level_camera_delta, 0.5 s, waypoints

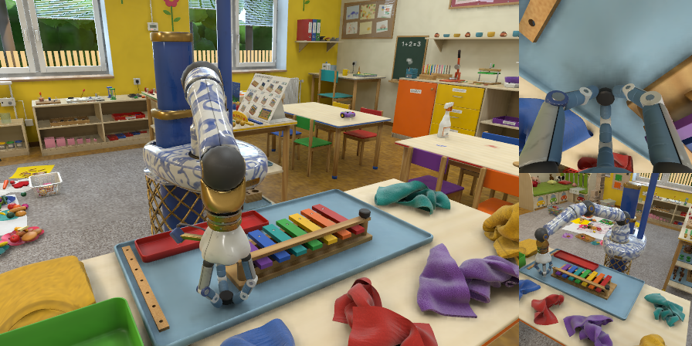R -59 444 556, 0 100 0, 68 0 74, 24, tips 0 -20 146, 17 10 146, -17 10 146. Base. Camera 466, 0 34 94, 100 -1 0

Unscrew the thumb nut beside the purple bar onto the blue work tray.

R500500501500500500506t500497500i503501500m497501500 B500500500
